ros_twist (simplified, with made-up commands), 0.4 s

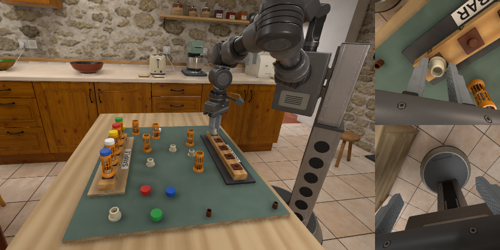R 317 15 1144, 0 0 -100, 0 -100 0, 110. L 266 500 908, 0 0 -100, 8 100 0, 28. Base. Camera -49 1160 1222, 52 -76 -38, -82 -58 5

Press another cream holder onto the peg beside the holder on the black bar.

right_twist: {linear: {x: 0.000, y: 0.000, z: 0.000}, angular: {x: 0.00, y: 0.00, z: 0.00}}
right_gripper: {position: 0.110}
left_twist: {linear: {x: -0.001, y: -0.001, z: 0.009}, angular: {x: 0.00, y: 0.00, z: 0.00}}
left_gripper: {position: 0.038}
cmd_vel: {linear: {x: 0.000, y: 0.000}, angular: {z: 0.000}}
